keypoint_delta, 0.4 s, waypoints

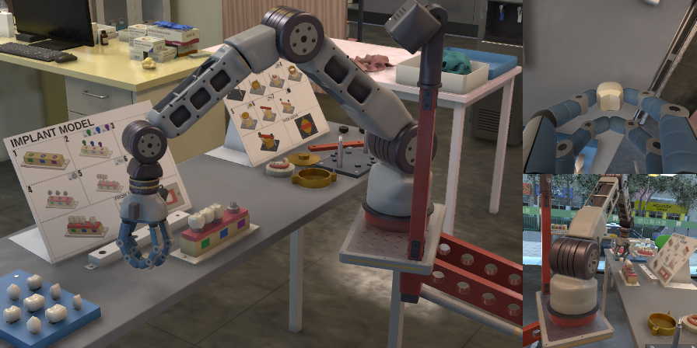R -241 765 1429, -4 99 -13, 94 -1 -34, 25, tips 18 -20 146, 18 21 146, -18 5 141, -18 -6 142. Base. Camera 826, 0 37 93, 100 0 0

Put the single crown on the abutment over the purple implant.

R509438514514501501484501505t500520492i500472488m500487493r500513494
